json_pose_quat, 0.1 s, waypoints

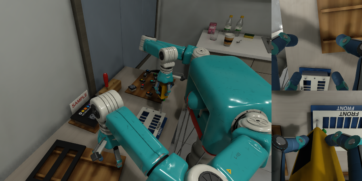R 264 -124 215, 1 -1 -100, 94 35 0, 35, tips 0 -24 122, 25 0 122, 0 25 123, -24 0 122. L 491 270 247, -1 -1 -100, 91 41 -1, 76, tips 0 45 123, 44 0 123, 0 -45 123, -44 0 123. Base. Camera 419 612 757, -1 -81 -59, -100 1 0
{"right": {"position": [0.264, -0.124, 0.215], "rotation": [0.006, 0.571, 0.821, -0.003], "gripper": 0.035, "thumb": [0.000, -0.024, 0.122], "index": [0.025, 0.000, 0.122], "middle": [0.000, 0.025, 0.123], "ring": [-0.024, 0.000, 0.122]}, "left": {"position": [0.491, 0.270, 0.247], "rotation": [0.002, -0.545, -0.839, 0.005], "gripper": 0.076, "thumb": [0.000, 0.045, 0.123], "index": [0.044, 0.000, 0.123], "middle": [0.000, -0.045, 0.123], "ring": [-0.044, 0.000, 0.123]}, "base": [0.000, 0.000, 0.000]}

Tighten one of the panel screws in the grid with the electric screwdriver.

{"right": {"position": [0.265, -0.123, 0.206], "rotation": [0.008, 0.574, 0.819, -0.004], "gripper": 0.021, "thumb": [0.000, 0.001, 0.108], "index": [-0.009, 0.000, 0.101], "middle": [0.000, -0.011, 0.100], "ring": [0.011, 0.000, 0.100]}, "left": {"position": [0.492, 0.270, 0.248], "rotation": [0.003, -0.551, -0.835, 0.004], "thumb": [0.000, 0.044, 0.123], "ring": [-0.045, 0.000, 0.123]}, "base": [-0.001, 0.000, -0.001]}
